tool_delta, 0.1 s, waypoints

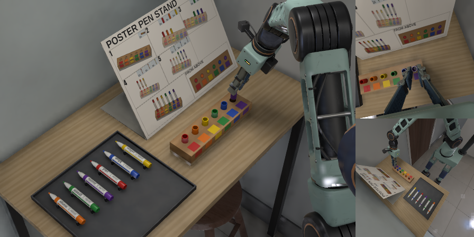R 169 964 1064, -26 94 23, 67 0 75, 17. Camera 1067, 0 72 70, 100 0 0

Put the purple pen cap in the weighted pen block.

R500499504500499500483
